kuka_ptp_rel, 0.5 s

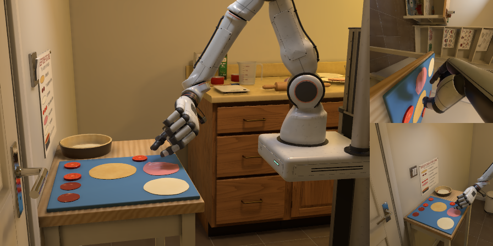R joints 21 15 135 -78 -74 -12, 547 62 65, 77 27 -57, -34 94 -1, 30, tips 21 31 176, 21 102 178, 9 62 105, -14 57 93, -30 55 84. Torso joints 507. Base. Camera 630 1332 451, -12 -97 -23, -99 13 -1

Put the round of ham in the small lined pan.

PTP_REL {A1 -1.09, A2 6.32, A3 -1.68, A4 2.91, A5 1.32, A6 -5.59}
GRIP(29.8)
